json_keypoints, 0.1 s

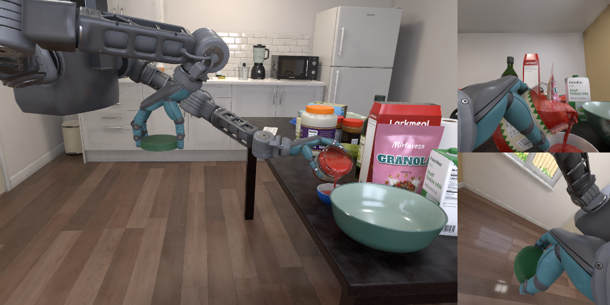R 455 -303 233, 1 -1 -100, -99 -10 -1, 78, tips 16 1 124, 21 94 125, 4 94 125, -12 89 122. L 847 73 107, 80 -26 -54, -59 -50 -63, 93, tips 13 9 124, 20 -99 126, 3 -99 126, -13 -100 122. Base. Camera 768 -914 423, -24 92 -30, 97 26 2
{"right": {"points": [453.9, -302.7, 353.0, 503.2, -298.5, 233.3, 406.1, -308.4, 232.7], "thumb": [15.6, 1.3, 124.4], "index": [21.0, 93.5, 125.4], "middle": [3.9, 94.4, 125.5], "ring": [-12.1, 88.9, 121.9]}, "left": {"points": [751.6, 103.8, 172.1, 813.8, 44.2, 71.3, 880.8, 101.0, 142.2], "thumb": [13.3, 9.0, 123.8], "index": [20.0, -99.0, 125.6], "middle": [3.0, -98.8, 126.0], "ring": [-13.1, -99.8, 122.3]}, "base": [0.0, 0.0, 0.000]}

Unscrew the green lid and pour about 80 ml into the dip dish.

{"right": {"points": [454.7, -302.6, 353.4, 496.6, -299.2, 233.7, 414.6, -307.5, 233.1], "thumb": [17.5, 50.3, 115.3], "index": [19.9, 64.5, 124.3], "middle": [4.6, 78.4, 124.5], "ring": [-10.7, 82.8, 121.9]}, "left": {"points": [751.5, 110.8, 174.2, 820.1, 42.7, 87.7, 877.1, 99.9, 143.6], "thumb": [16.7, -42.7, 123.8], "index": [19.8, -71.6, 127.5], "middle": [4.3, -80.5, 124.4], "ring": [-12.5, -95.8, 122.9]}, "base": [-0.1, 0.0, 0.000]}
